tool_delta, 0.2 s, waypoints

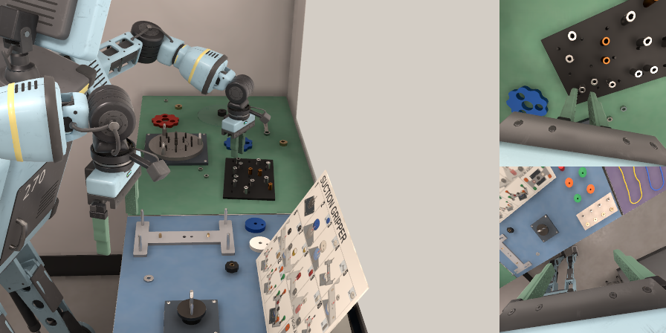R -192 657 931, 0 100 0, -23 0 -97, 110. L 4 995 1827, 0 100 0, -56 0 -83, 21. Base. Camera 1047, 2 50 87, 100 -4 0

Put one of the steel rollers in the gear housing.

R500500500 L502499507500500514500 B500500500
